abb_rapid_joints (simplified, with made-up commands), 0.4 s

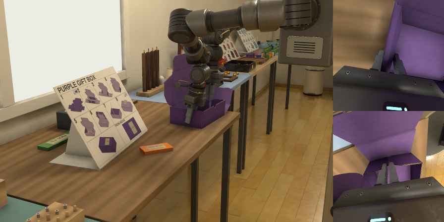R joints 84 18 -110 89 -63 -3 71, 526 -127 75, 1 9 -100, -100 1 0, 7. L joints 84 10 -122 95 -56 -21 -7, 510 103 31, 21 0 -98, 0 -100 0, 28. Torso joints 769. Base. Camera -261 1598 546, 49 -83 -27, -86 -51 0
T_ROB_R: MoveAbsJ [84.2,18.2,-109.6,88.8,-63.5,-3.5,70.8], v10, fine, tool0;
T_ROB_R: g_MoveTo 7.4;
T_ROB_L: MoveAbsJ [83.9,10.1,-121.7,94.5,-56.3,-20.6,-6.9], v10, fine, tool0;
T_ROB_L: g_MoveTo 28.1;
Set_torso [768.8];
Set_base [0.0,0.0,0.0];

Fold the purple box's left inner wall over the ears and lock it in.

T_ROB_R: MoveAbsJ [83.7,17.8,-109.9,87.8,-63.3,-3.3,70.3], v10, fine, tool0;
T_ROB_R: g_MoveTo 9.1;
T_ROB_L: MoveAbsJ [84.4,11.4,-121.7,95.4,-56.2,-20.4,-7.6], v20, fine, tool0;
T_ROB_L: g_MoveTo 16.3;
